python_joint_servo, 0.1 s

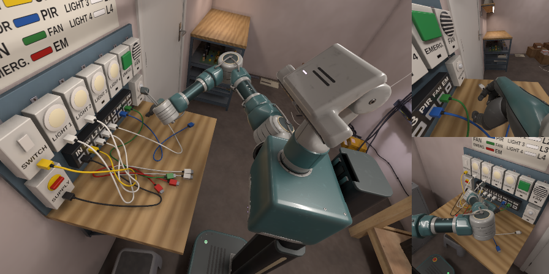R joints 109 59 -123 118 -137 99 -7, 550 -340 157, 64 -14 -76, -16 -99 4, 14, tips 15 27 124, 15 68 125, 6 44 70, -10 41 62, -22 40 56. Torso joints 701. Base. Camera 253 312 738, 3 -71 -71, -97 -19 15
arm.servo_j([1.907, 1.025, -2.143, 2.061, -2.390, 1.721, -0.116])
arm.gripper.move(0.014)
arm.move_thumb(0.015, 0.027, 0.124)
arm.move_index(0.015, 0.068, 0.125)
arm.move_middle(0.006, 0.044, 0.070)
arm.move_ring(-0.010, 0.041, 0.062)
arm.move_little(-0.022, 0.040, 0.056)
torso.move(0.701)
base.move(0.000, 0.000, 0.000)

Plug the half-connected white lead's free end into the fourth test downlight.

arm.servo_j([1.872, 1.097, -2.151, 2.010, -2.388, 1.742, -0.063])
arm.move_middle(0.006, 0.044, 0.072)
arm.move_ring(-0.010, 0.041, 0.064)
arm.move_little(-0.021, 0.040, 0.058)
